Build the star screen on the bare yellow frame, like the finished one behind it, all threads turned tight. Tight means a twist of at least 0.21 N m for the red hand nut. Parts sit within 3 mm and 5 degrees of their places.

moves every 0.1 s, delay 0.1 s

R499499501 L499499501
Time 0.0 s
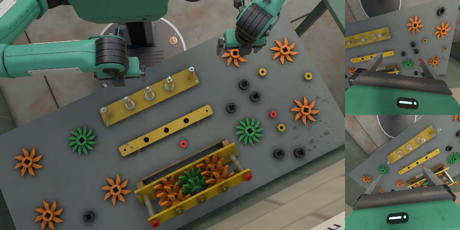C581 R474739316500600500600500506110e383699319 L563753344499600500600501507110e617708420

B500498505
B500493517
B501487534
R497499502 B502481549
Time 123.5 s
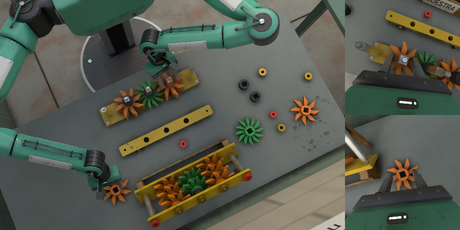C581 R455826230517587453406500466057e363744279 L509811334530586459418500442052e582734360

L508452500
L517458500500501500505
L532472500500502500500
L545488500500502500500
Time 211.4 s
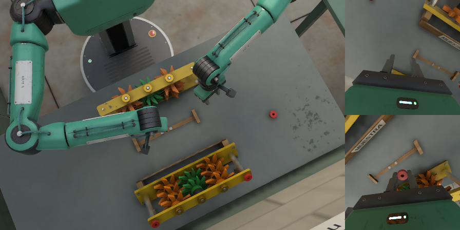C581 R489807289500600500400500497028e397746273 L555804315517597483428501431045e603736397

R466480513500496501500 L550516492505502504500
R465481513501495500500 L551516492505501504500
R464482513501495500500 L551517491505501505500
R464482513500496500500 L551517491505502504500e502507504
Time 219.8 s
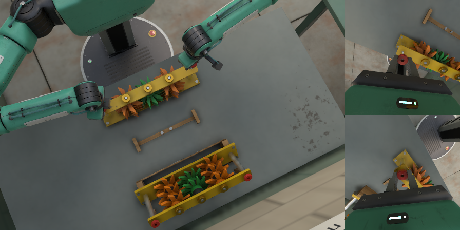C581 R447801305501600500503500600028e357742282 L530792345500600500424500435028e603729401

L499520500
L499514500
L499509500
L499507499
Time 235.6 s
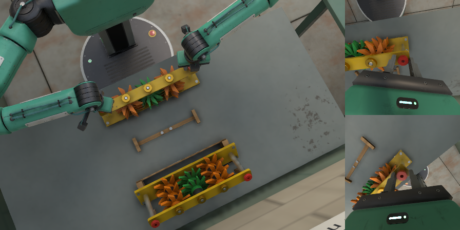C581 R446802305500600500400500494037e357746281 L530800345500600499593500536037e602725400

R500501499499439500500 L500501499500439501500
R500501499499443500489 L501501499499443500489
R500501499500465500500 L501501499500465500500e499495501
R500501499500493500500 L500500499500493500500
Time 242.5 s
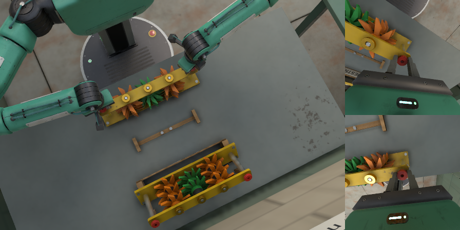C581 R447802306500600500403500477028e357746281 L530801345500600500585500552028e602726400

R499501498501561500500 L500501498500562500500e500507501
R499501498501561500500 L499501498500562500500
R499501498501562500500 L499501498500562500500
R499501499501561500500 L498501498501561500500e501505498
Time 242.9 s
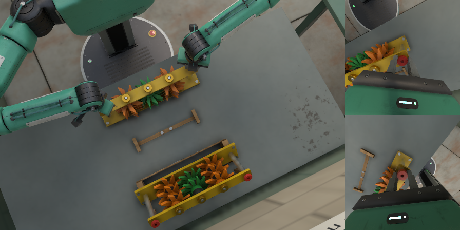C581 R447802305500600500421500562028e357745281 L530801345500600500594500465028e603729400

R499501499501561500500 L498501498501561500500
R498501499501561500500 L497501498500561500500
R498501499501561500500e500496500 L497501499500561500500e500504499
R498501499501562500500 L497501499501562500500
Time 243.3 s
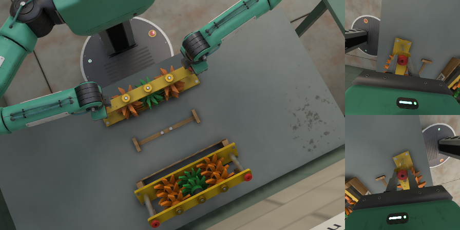C581 R447802305500600500499500600028e357744281 L530801345500600500532500405028e603731400

R499501500501561500500 L498501500501561500500
R499501500501561500500e500496500 L498501500501561501500e502506501
R499501500501562500500 L499501500500562500500
R499501500501561500500 L499501500500561500500e500503500
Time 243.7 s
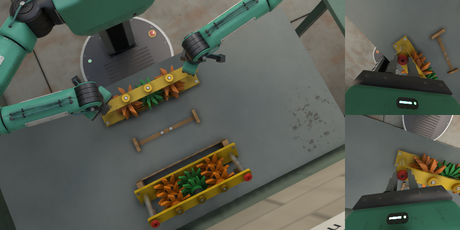C581 R447803305500600500578500563028e357743282 L530801345500600500446500416028e604733400

R499501500501561500500 L499501500501562500500
R499501500501561500500e499497500 L499501500501562500500
R499501500501561499500 L499501500501561500500
R499501500501561499500e499496501 L498501500501560500500e500504499
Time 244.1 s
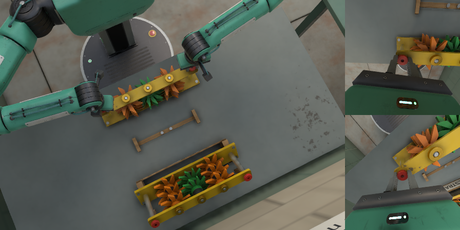C581 R447803305500600499598500478028e357742282 L530801345500600500400500491028e604735400

R499501500501561499500 L498501500501561500500
R499501500501558500500 L498501500501558500500
R499501500501536500500 L498501500501537500500e500500499
R500501500501514500500
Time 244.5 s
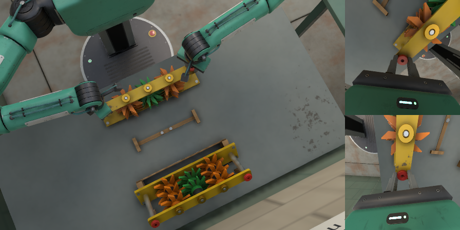C581 R447803305500600499559500419028e357741282 L530801345500600500419500559028e604737400

hold
hold
L500500499500500500500
hold
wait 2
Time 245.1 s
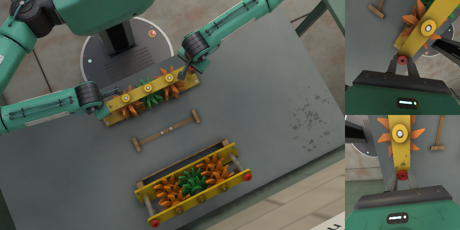C581 R447803305500600500555500416028e357741282 L530801345500600500422500563028e604736400

R499501500500498500509 L499501499500498500509
R499501500500493500500 L498501500500493500500
R500500500500473500500 L499500500500473500500
R500500499500452500500 L500500499500452500500e501497501
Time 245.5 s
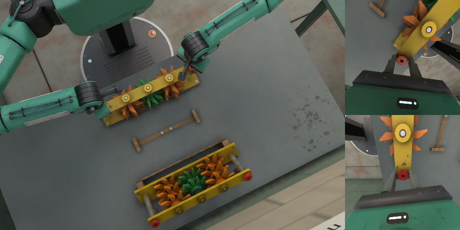C581 R446803306500600499568500427037e357742282 L530801345501600500413500549037e604736399

R500501498500441500500 L501501498500441501500
R500501498500439500500e499502500 L500501499500439500500e500494501
R501501499500439500500 L500501500500439500500
R501501499500439500500 L500501499499440500500e499494501
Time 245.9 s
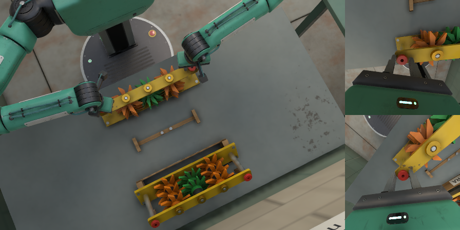C581 R446803305500600500600500506037e357743282 L530801345500600500407500464037e604734400

R500501499499439500500 L501501499499439500500
R500501499499439500500e500501500 L500501499500439500500e499494500
R500501499500439500500 L500501499500439500500
R500500499500439501500 L500500498500438500500e500495500
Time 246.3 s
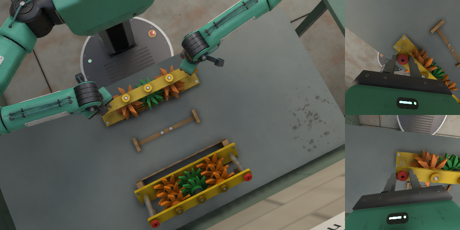C581 R446803305500600500566500575037e357744282 L530801345500600500459500409037e604733400

R500501499499439501500 L500500499500439500500e500494501
R500501499499438500500 L500501499499439500500
R500501499500439500500e500501500 L500501499499439500500e499494501
R500501499500439500500 L501501499500438501500
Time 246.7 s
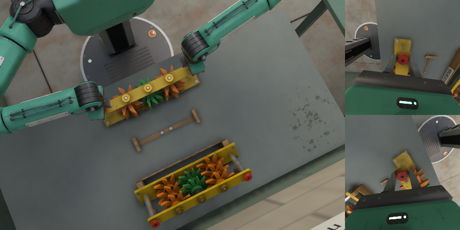C581 R446803305500600500472500596037e357745281 L530801345500600500556500417037e603730400

R501501499499439500500 L501501499500439501500e498493501
R500501499499439500500 L500501499500439500500
R500500499499439500500e500501500 L500500499500439500500
R500501498500438500500 L500501499500439500500e498493500
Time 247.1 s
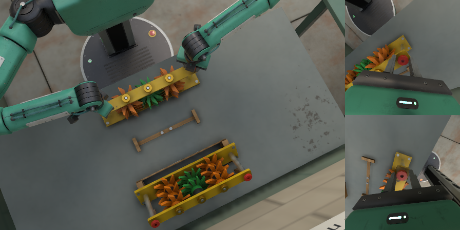C581 R446803305500600500408500538037e357746281 L530801345500600500600500492037e602728400

R501501499500439500500 L501501499500439500500
R500501499499440500500 L500500499499439500500
R500501499499439500500e500501500 L500500499499439500500e498494500
R500501499499443500463 L500501499500439501500
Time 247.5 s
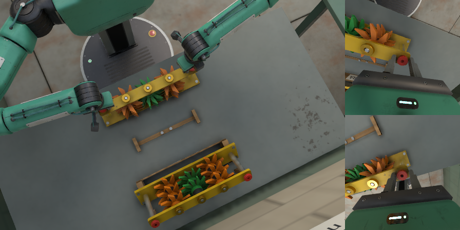C581 R446803305500600500412500452037e357748281 L530801345500600499569500573037e602725400

R500501499500465500500 L500501499500438501500e497491500
R500501499500493501500 L501501499500443500463
R500501499500524500500 L500500499499466500500
R500501499501546500500e499498500 L500501499500493500500
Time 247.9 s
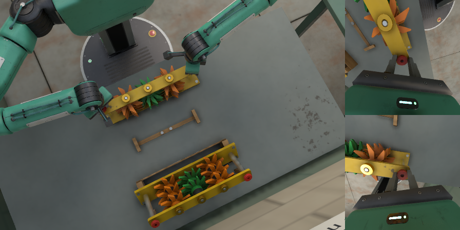C581 R446803305500600499422500438027e357748281 L530801345500600500501500600027e601723400

R500501499501557500500 L500501500500523500500
R500501498501560500500 L500501500500546500500
R499501498501560500500e499496501 L500501500501556500500e501507501
R499501498500560500500 L500501500501558499500
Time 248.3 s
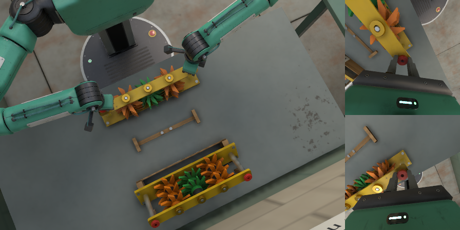C581 R447803306499600500400499506027e358747281 L530801345500600499542501591027e601724400

R499501498500560500500 L500501499501558499500
R499501498500560500500 L500501499501559499500e501505499
R498501499500559500500e499495501 L500501499501558499500
R498501499501560500500 L500501499501557499500
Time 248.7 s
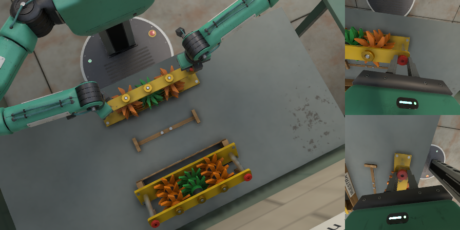C581 R447803305499600500440500580027e358746281 L530801345499600499596501528027e602727401

R498501499501560500500 L499501499501557499500
R498501499501559500500 L499501499501557499500e500504497
R498501500501559500500 L499501499501557499500
R498501500501556500500e499495501 L499501499500557499500
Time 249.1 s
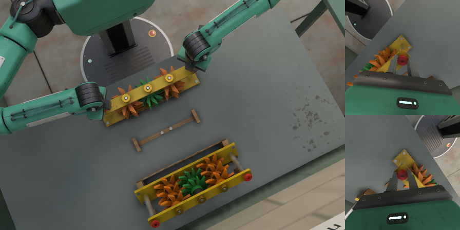C581 R447803305500600500532500595027e357745281 L530801345499600500579501439027e603729400

R498501500501536500500 L498501499500558499500
R498501501501514500500 L498501499500558500500e500503498
L498501499500558500500
L498501500500558500500
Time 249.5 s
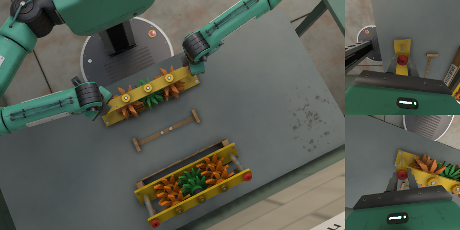C581 R447803305500600500560500580027e357744281 L530801345500600500507500400027e603731400

L498501500500558500500e500504499
L498501500501558500500
L498501500501557500500
L498501500501554500500e501504499
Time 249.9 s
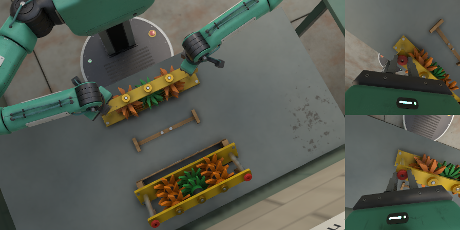C581 R447803305500600500560500580027e357744281 L530801345500600500430500428027e604734400

L498501500501535500500
hold
hold
hold
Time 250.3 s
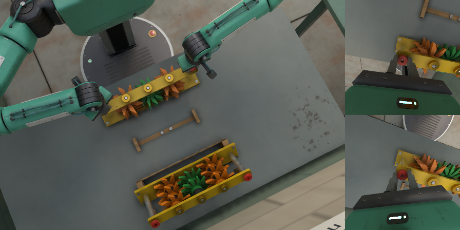C581 R447803305500600499560500580027e357744281 L530801345500600500412500453027e604734400

R498501501501518500500 L499501501501518499500
R498501501501534500500 L499501501501534499500
R498501501501529500500 L499501501501529499500
R498501501501516500500 L499501501501515500500e499498499
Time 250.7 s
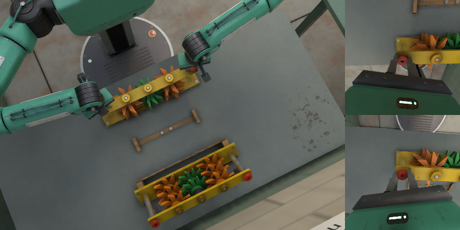C581 R447803305500600499581500559027e357744281 L530801345500600500402500481027e604735400

R498501501501507500500 L499501501501506500500
hold
hold
R499501501501518500500 L499501501501518499500
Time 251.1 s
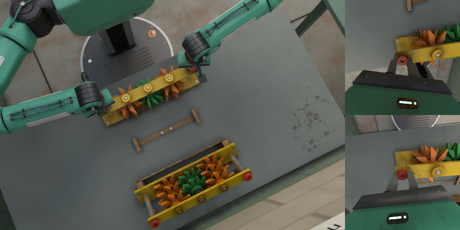C581 R447803305500600499586500551027e357744281 L530801345500600500401500490027e604735400

R499501501502534500500e500496501 L499501501501534499500
R499501501502529499500 L499501501501528499500
R499501501501516499500 L499501501501515500500
hold
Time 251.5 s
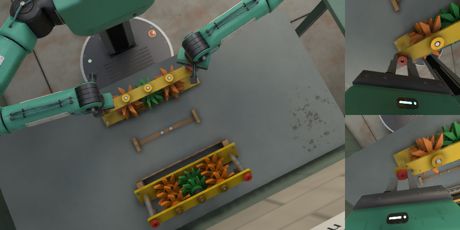C581 R447803305500600500598500519027e357743282 L530801345500600500403500525027e604736400

hold
R499501501501501500500
hold
R499501501501504500500 L499501501500503499500
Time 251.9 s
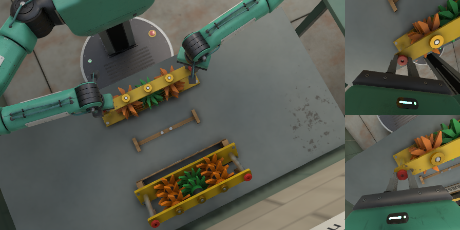C581 R447803305500600500599500516027e357743282 L530801345500600500404500528027e604736400

R499501501501519500500 L499501501500518499500
R499501501501532500500 L499501501501532499500e500499498
R500501501500528500500 L499501501501528499500
R500501501500516500500 L500501501501516500500
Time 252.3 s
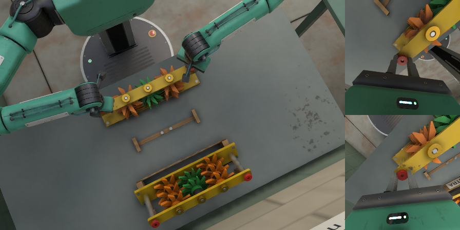C581 R447803305500600500599500484027e357742281 L530801345500600500418500557027e604736400

R500501501500508499500 L499501501500507500500
hold
hold
R500501500500500500500 L500500500500500500500
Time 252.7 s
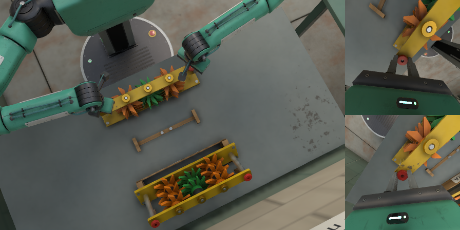C581 R447803305500600499598500479027e357742282 L530801345500600500421500561027e604737400

hold
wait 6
R500501499500500500523 L500501499500500500523
hold
hold
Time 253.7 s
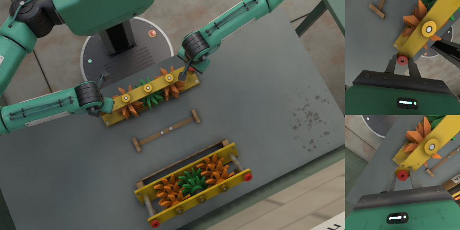C581 R447803305500600499598500479049e357742281 L530801345500600500421500561044e604737400

L500500499
hold
R500494500501498500500 L500495500500497500500
R500485500501494500500 L500486500500492500500
R498473499500488500500 L502473501501487500500
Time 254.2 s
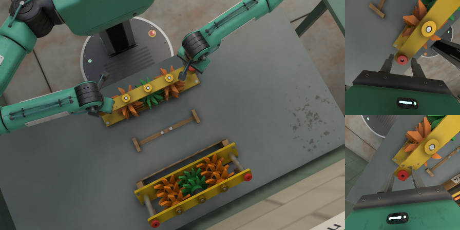C581 R447801305500600500598500481050e357741282 L530800345500600499419500559050e604735400

R494462497500483500500 L506462502501484500500
R487457494500481500500 L513457505500482500500e501481522
R478458490500482500500 L522458509500481500500e503484532
R473466487500483500500 L527466511500482500500
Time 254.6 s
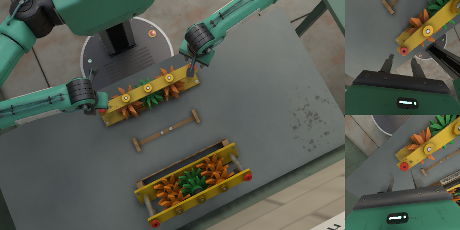C581 R443785304501600500600499505050e350736286 L534783347500600500407500538050e605728409

R473476486500484501500 L527476511500484500500
R478486488500488501500 L522486509501488500500
R486493492500492501500 L515493505501492499500
R493498495500496500500 L508498502
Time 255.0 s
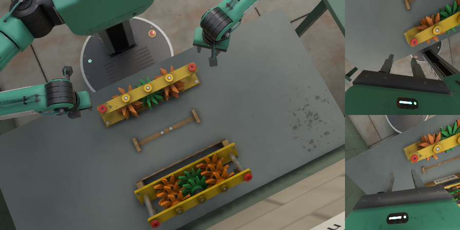C581 R432775299501600500597499525050e341736291 L544773352500600500402500518050e606729420

R497500497 L503500500500499500500
hold
hold
hold
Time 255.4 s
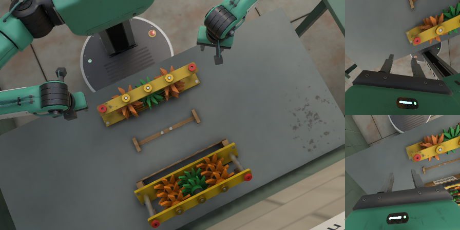C581 R431774298501600500596499528050e340737292 L545773353500600500401500516050e606729421

hold
L501501498
R501501498
hold
R501501499
hold
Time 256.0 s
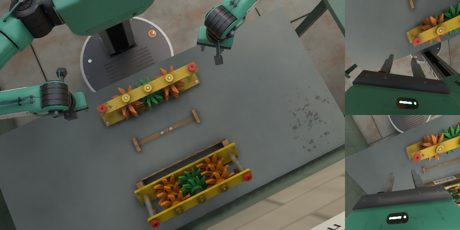C581 R431774298501600500596499528050e340737292 L546773352500600500401500516050e606729421

hold
hold
hold
hold
